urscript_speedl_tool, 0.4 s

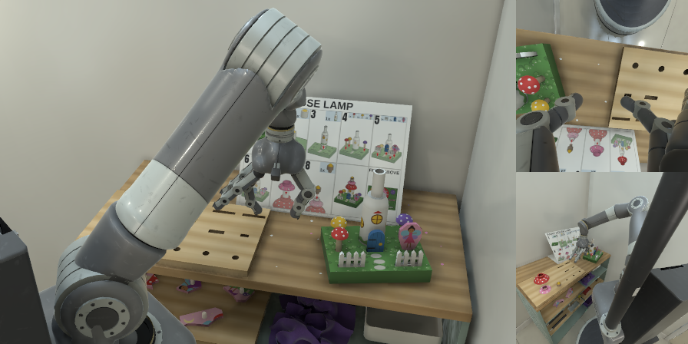R 38 696 1041, -3 100 0, -99 -3 15, 61, tips 0 -43 176, 30 124 157, 0 41 178, -30 121 160. Camera 828, 0 50 86, 100 0 0

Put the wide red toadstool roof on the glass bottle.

speedl(in_tool([-0.093, 0.277, 0.015, -0.02, 0.00, 0.31]), a=5)
rq_move(151)
set_thumb([0.000, 0.000, 0.000])
set_index([0.000, 0.000, 0.000])
set_middle([0.000, 0.000, 0.000])
set_ring([0.000, -0.005, 0.003])
